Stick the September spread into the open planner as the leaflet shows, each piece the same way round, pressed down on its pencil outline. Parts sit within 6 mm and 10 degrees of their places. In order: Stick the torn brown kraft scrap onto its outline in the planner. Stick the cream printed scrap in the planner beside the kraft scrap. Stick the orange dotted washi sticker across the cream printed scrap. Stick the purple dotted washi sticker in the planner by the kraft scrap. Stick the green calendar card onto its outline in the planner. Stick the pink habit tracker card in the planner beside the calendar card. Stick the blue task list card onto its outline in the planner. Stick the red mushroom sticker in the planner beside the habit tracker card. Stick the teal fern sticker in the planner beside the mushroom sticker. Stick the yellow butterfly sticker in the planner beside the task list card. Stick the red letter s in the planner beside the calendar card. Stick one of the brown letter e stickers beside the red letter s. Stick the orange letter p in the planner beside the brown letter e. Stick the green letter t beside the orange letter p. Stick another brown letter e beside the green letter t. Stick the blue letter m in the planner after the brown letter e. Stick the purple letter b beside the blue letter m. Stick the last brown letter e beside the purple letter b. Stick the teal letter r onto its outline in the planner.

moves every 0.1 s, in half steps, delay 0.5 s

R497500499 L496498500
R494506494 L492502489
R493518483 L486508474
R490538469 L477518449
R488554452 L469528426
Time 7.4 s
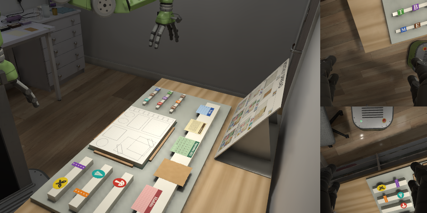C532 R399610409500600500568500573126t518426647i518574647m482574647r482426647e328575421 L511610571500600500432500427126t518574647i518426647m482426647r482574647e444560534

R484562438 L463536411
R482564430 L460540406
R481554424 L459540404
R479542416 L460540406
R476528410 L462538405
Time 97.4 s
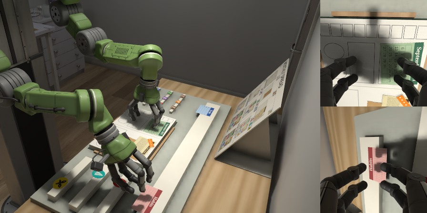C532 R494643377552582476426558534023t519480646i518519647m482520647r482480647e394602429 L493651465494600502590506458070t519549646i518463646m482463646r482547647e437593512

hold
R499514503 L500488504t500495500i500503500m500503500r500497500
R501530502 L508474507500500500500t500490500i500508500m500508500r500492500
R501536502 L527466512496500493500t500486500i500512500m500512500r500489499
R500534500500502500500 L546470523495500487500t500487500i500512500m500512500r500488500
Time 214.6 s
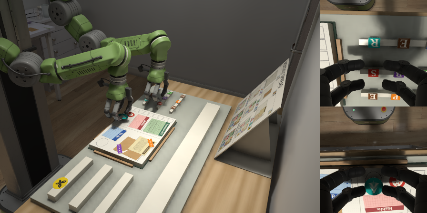C532 R468653470500600500543501590023t519480631i518519630m482521631r482478631e393602461 L504652506500600500543500590028t519521631i518478631m482478630r482522631e433602534

R497512499m500485492r500515493
R497520499502500499500
R497522499m500484492
R497518499r500516492
hold
Rm500483491
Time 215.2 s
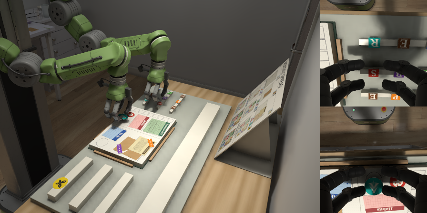C532 R468653470500600500543501590023t519480631i518519630m482521631r482478631e393602461 L504652506500600500543500590028t519521631i518478631m482478630r482522631e433602534

Rr500517492
hold
Rt500496500i500504500m500487492r500513492
hold
Ri500504500m500488492r500512492
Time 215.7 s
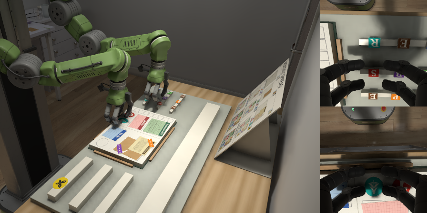C532 R468657470500600500543500590023t519480631i518519630m482522631r482478631e392603460 L504652506500600500543500590028t519521631i518478631m482478630r482522631e433602534

Rm500488492
hold
Rm500488493r500511494
hold
Rm500489494r500510494
hold
Rr500510495
Rm500490494r500509495
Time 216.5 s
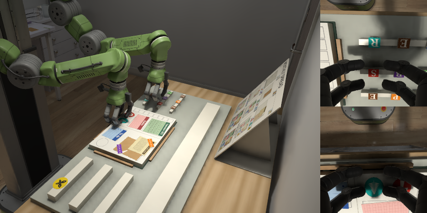C532 R468658470500600500543500590031t519476631i518524631m482522630r482478630e392603460 L504652506500600500543500590028t519521631i518478631m482478630r482522631e433602534

Rm500490495
Rr500509496
Rm500491495
Rr500508496
Rt500498500i500503500m500494496r500505497
Rm500495496r500504497
Ri500502500
Rm500501500r500501499
Rm500507504r500494503
Rm500508504r500493503
Rm500506503
Rr500497501
R497496499
R497492499
R498488501
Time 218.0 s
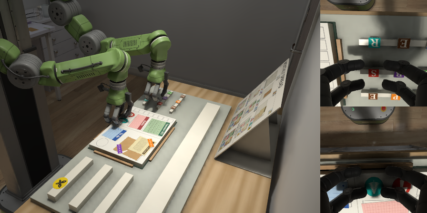C532 R468658470500600500543500590035t519474631i518526631m482520628r482480628e392603460 L504652506500600500543500590028t519521631i518478631m482478630r482522631e433602534

R498482501
R497484499
R497492499
hold
hold
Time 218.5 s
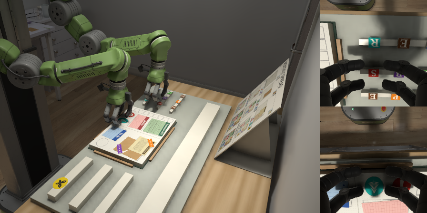C532 R468657470500600500543500590036t519474631i518526631m482526631r482475630e392603460 L504652506500600500543500590028t519521631i518478631m482478630r482522631e433602534

R492500490495500503500
R487504480489500506500
R488506477489500504500
R490506482490500503500
R492510490
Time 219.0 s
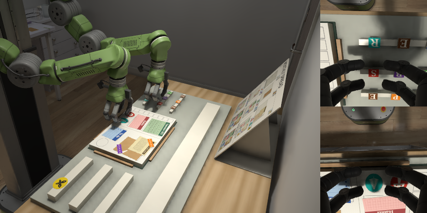C532 R468654470500600500543500590036t519474631i518526631m482526631r482475630e392603460 L504652506500600500543500590028t519521631i518478631m482478630r482522631e433602534

R495512496
R499508498
hold
hold
R495484496t500498500i500502500m500504501r500497500
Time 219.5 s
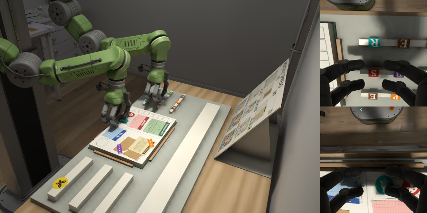C532 R466656466497600493542508590036t519474631i518526631m482526631r482475630e392602461 L504652506500600500543500590028t519521631i518478631m482478630r482522631e433602534

R492466489t500494500i500506500m500508501r500494500
R485460469
R473466446i500504500m500504500
R462478423502500499500t500499500m500501500
R457492405
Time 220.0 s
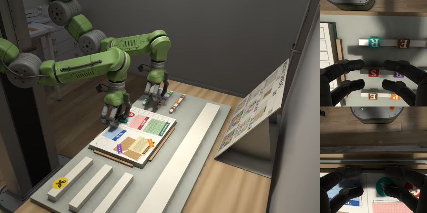C532 R466657466497600493542508590036t519474631i518526631m482525630r482475630e392603460 L504652506500600500543500590028t519521631i518478631m482478630r482522631e433602534

R453500398503500501500
R453500398503500501500
R453500398502500499500
R455498397502500499500
R453500398
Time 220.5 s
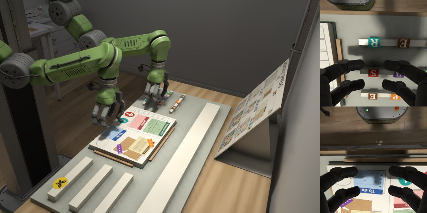C532 R460649452498600494542507590047t519468631i518531631m482532631r482469630e387602457 L504652506500600500543501590028t519521631i518478631m482478630r482522631e433602534

R453500398500500500500
R453500398502500499500
R453500398502500499500
R456500399
R459498404500500500500
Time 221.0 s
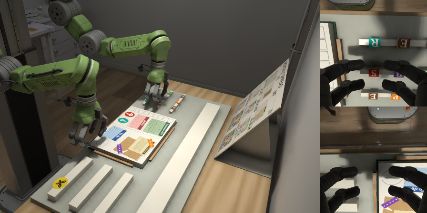C532 R448649425498600497542503590047t519468631i518531631m482532631r482469630e378603451 L504652506500600500543500590028t519521631i518478631m482478630r482522631e433602534

R465500423502500499500
R474500448
R486500474
hold
hold
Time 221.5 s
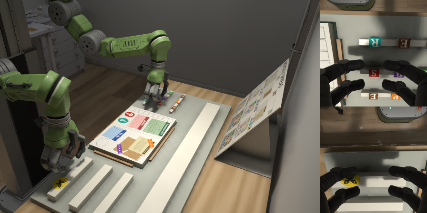C532 R437649397500600500542501591047t519468631i518531631m482532631r482469630e377602445 L504652506500600500543500590028t519521631i518478631m482478630r482522631e433602534

R499498503
hold
hold
hold
R501498502
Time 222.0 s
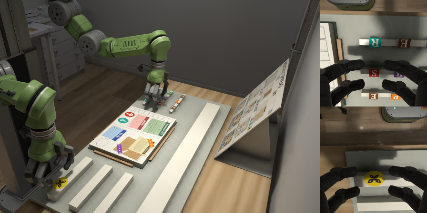C532 R432649388500600501542499591047t519468631i518531631m482532631r482469630e378601440 L504652506500600500543500590028t519521631i518478631m482478630r482522631e433602534

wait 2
Re497484504
hold
R496508502
R496524502500498500500
R496534502
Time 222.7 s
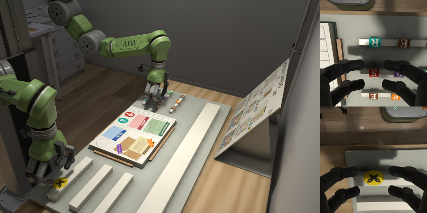C532 R433649388500600500542500591047t519468631i518531631m482532631r482469630e378601440 L504652506500600500543500590028t519521631i518478631m482478630r482522631e433602534

R498534501
R498524501
hold
hold
Rt500502500i500497500m500497501r500502501
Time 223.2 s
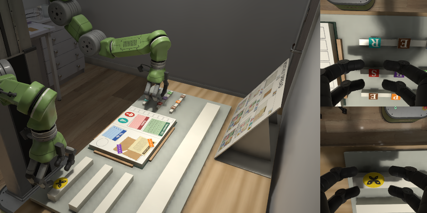C532 R432652388500600500542500591047t519468631i518531631m482532631r482469630e377600441 L504652506500600500543500590028t519521631i518478631m482478630r482522631e433602534

Rt500507500i500495500m500492501r500504501
Rt500509500i500495500m500490501
Rt500505500i500495500m500495500r500505500
Rt500503500i500495500m500498500r500505500
Ri500495500m500500499r500501500
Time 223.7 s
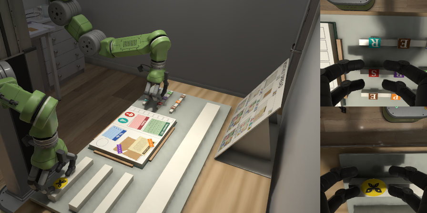C532 R432657388500600500542500591047t519468631i518531631m482532630r482469630e377602441 L504652506500600500543500590028t519521631i518478631m482478630r482522631e433602534

Ri500497500
Rt500497499m500498499r500502499
R498500501t500499499i500497499m500494499r500505499
R498496501t500501498i500494497m500491498r500508498
R498494501
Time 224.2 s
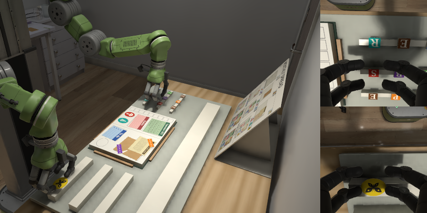C532 R433656388500600500542500591032t519476631i518524631m482527631r482472631e377602441 L504652506500600500543500590028t519521631i518478631m482478630r482522631e433602534

R498492501t500502499
R498490501r500508497
R498490501m500492497
R498492501e500490500 Le502502499
R498494501
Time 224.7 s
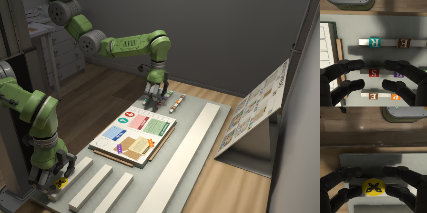C532 R432656388500600500542500591026t519476629i518519629m482527631r482473631e377602441 L504652506500600500543500590028t519521631i518478631m482478630r482522631e433602534

R498496501500500500500t500503500i500497500m500493498r500506499
R498494501
R498490501t500500502i500506503m500502503r500498503
R498490501m500505503r500496503
R498492501m500506503r500495503
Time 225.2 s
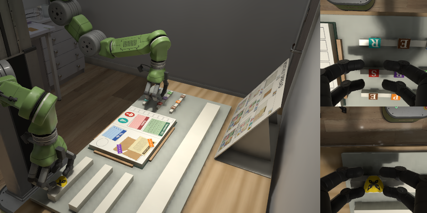C532 R432654388500600500542500591023t519478629i518517628m482523629r482477629e377601441 L504652506500600500543500590028t519521631i518478631m482478630r482522631e433603534

R498492501m500504502
R498492501m500502501
R498490501
R498488501m500499499r500501500
R498488501r500501499
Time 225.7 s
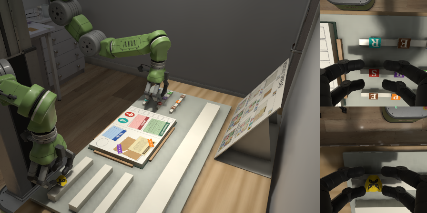C532 R432652388500600500542500591025t519479631i518520630m482522631r482478631e377600441 L504652506500600500543500590028t519521631i518478631m482478630r482522631e433603534

R498492501m500498499r500502499
Rm500498499
Rm500497499r500502499
Rr500502499
R500498504m500497499r500502499
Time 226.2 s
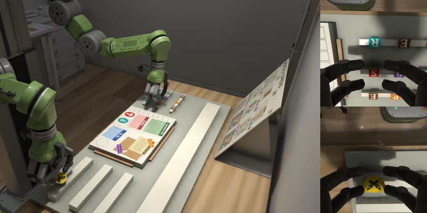C532 R432650388500600500542500591028t519478631i518522631m482525632r482476632e377599441 L504652506500600500543500590028t519521631i518478631m482478630r482522631e433603534

R506496519m500498499r500502499
R515496540r500502499
R526496565m500499499
R537498585
R543498595m500499499
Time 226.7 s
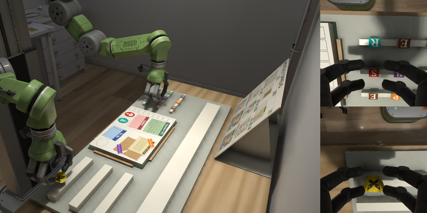C532 R432650388500600500542500591028t519478631i518522631m482523631r482477631e377599441 L504652506500600500543500590028t519521631i518478631m482478630r482522631e433603534

R544500601
R544500601
R543502600
R543500595502502499500r500501500
R538502586
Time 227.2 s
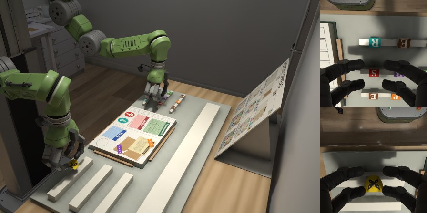C532 R438649401500600500542500591027t519478631i518522631m482522630r482478630e376600445 L504652506500600500543500590028t519521631i518478631m482478630r482522631e433603534

R527510563
R515516535m500500501
R503510514
R499502503
hold
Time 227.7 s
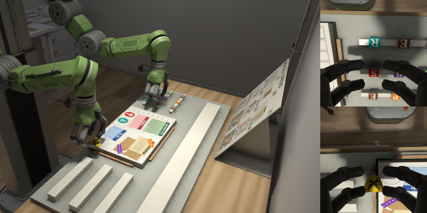C532 R450649427500600499542501591027t519478631i518522631m482521630r482478630e378602451 L504652506500600500543500590028t519521631i518478631m482478630r482522631e433603534

hold
hold
Rm500499499
R498504501
R498514501r500500501
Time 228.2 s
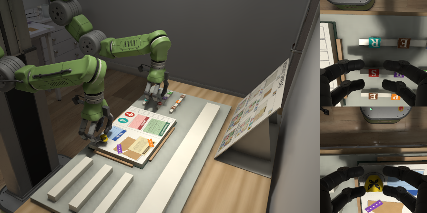C532 R454652436500600500542500591027t519478631i518522631m482522631r482478630e380603453 L504652506500600500543500590028t519521631i518478631m482478630r482522631e433603534

R498518501r500500501
R497516499r500501500
R497512499r500501499
R497512499
R498514501
R498514501500500500500
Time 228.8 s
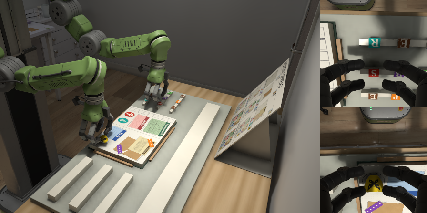C532 R454653436500600500542500591027t519478631i518522631m482522631r482478631e379603452 L504652506500600500543500590028t519521631i518478631m482478630r482522631e433603534

R497510499m500494499r500505498
Rr500506498
Rm500493498r500507498
Rm500492498r500508498
hold
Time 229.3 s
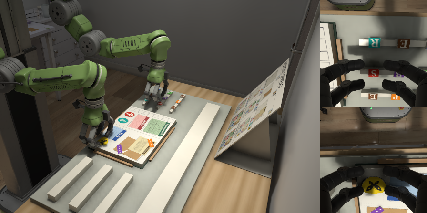C532 R454657436500600500542500591027t519478631i518522631m482526631r482474632e379604453 L504652506500600500543500590028t519521631i518478631m482478630r482522631e433603534

Rt500493500i500507500m500499498r500501498
Rt500492500m500500498r500500498
Ri500507500r500499498
Rm500501499
Rt500497501i500504501r500498500
Ri500504501m500502500
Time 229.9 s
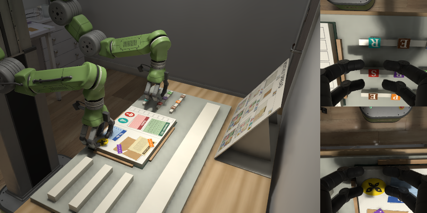C532 R454657436501600500542500591028t519478631i518522631m482526631r482474631e379605453 L504652506500600500543500590028t519521631i518478631m482478630r482522631e433603534

Ri500504501m500503500r500497500
Rt499497501i500504501r500497500
Ri500504502m500503501r500498501
Rm500504501
hold
Rt500499501i500503502m500504501
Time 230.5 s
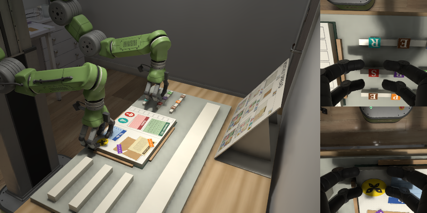C532 R454658436500600500542500591041t519471630i518528630m482527630r482473630e379605453 L504652506500600500543500590028t519521631i518478631m482478630r482522631e433603534

Rt500500501m500504501r500499501
Rm500504501
Ri500503502m500504501
Rm500504501
Rt501501500m500504501r500499501
Rt501499500i500504502m500506501r500497501
Ri500505502r500496501
R498500501
R496496502
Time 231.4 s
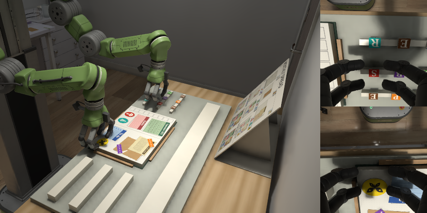C532 R454658436500600500542500591045t518469631i518530630m482529630r482471630e379604453 L504652506500600500543500590028t519521631i518478631m482478630r482522631e433603534

R496490502r500498500
R498484501m500499500r500501500
R500484500i500498498m500497499r500501499
R498490501i500497498m500496499r500502499
hold
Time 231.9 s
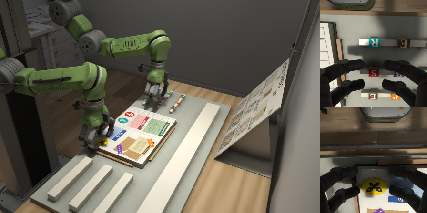C532 R454657436500600500542500591048t519468631i518533631m482534631r482468631e379604453 L504652506500600500543500590028t519521631i518478631m482478630r482522631e433603534

hold
Ri500499500
hold
hold
R497500499
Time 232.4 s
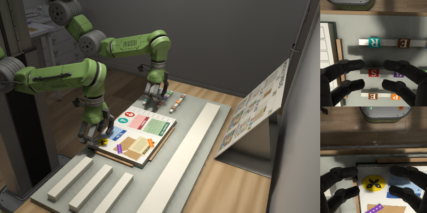C532 R454655436500600500542500591048t519468631i518533631m482533631r482468631e379604453 L504652506500600500543500590028t519521631i518478631m482478630r482522631e433603534

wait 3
R505500513505500497500
R513502527511500494500
R514504529511500494500
R509506525509500495500
R504510516
R501512506
R498510501
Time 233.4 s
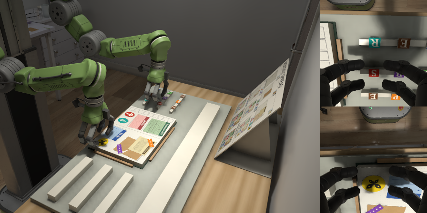C532 R454655437501600501542499591047t519468631i518532631m482532630r482468630e379604453 L504652506500600500543500590028t519521631i518478631m482478630r482522631e433603534

hold
R497504499r500499501
hold
Rt499500500
Rr500499502
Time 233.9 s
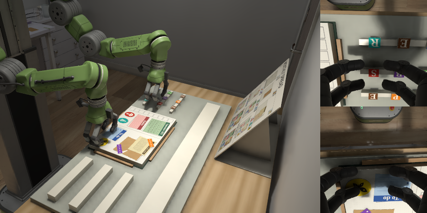C532 R457657443504600507542492590047t519468631i518532631m482532630r482469630e379605453 L504652506500600500543500590028t519521631i518478631m482478630r482522631e433603534

R497500499r500498502 L498500501
R496484497t500500501 L498514501
R498464492r500498502 L500528500502500499500
R501446472r500499500 L500530500
R504442448498500501500r500501499 L498526501
R505454422496500502500 L496514502499498498500
R508468402495500503500
R508478393493500504500 L497500499
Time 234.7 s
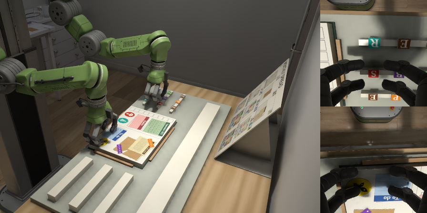C532 R457656442504600507542492590047t518469630i518532631m482532630r482468631e379605453 L504653506500600500543500590028t519521631i518478631m482478630r482522631e433603534

R509482391493500504500
R509482391495500503500
R509482395494500501500 L498498501
R505486417494500501500
R502490444
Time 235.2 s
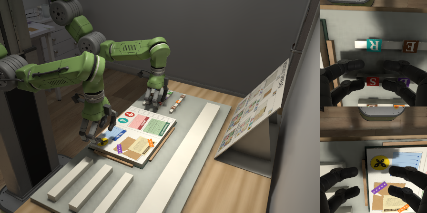C532 R458644426503600505542494590047t518469631i518532631m482532630r482468631e386599448 L504659506500600500542500591028t519521631i518478631m482478630r482522631e432605534

R499494473
hold
R498498501
R498498501498500501500
hold
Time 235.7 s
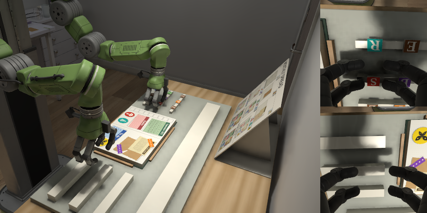C532 R461640399500600501542499591047t518469631i518532631m482532630r482469631e396593436 L504659506500600500542500591028t519521631i518478631m482478630r482522631e432605534

hold
Lt500497500i500503500m500502500r500497500
Lt500495500i500505500m500505500r500495500
Li500505500r500495500
Lt500497500i500505500m500505500r500495500
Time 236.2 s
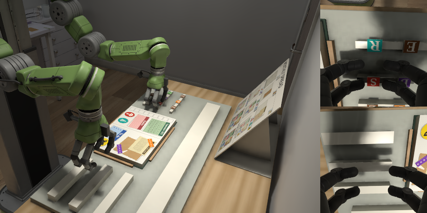C532 R461639395500600500542500591047t518469631i518532631m482532630r482469631e397592435 L504659506500600500542500591028t519521631i518478631m482478630r482522631e432605534

Lt500498500i500504500m500505500r500496500
Lt500498500r500497500
Lt500501499i500502499m500501499r500498499
L498498501t500500498i500504497m500504497r500495497
L498492501
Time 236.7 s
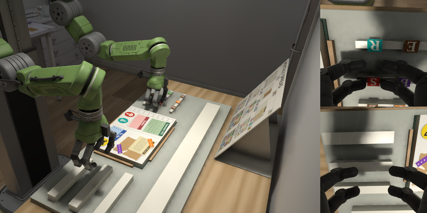C532 R461639395500600500542500591047t518469631i518532631m482532630r482469631e397592435 L504659506500600500542500591020t519517631i518481631m482481630r482518631e432605534

L500482500t500497499i500505498m500506498r500493497
L502468495
L503458485t500498500i500502500
L509464463
R498500501 L518478440
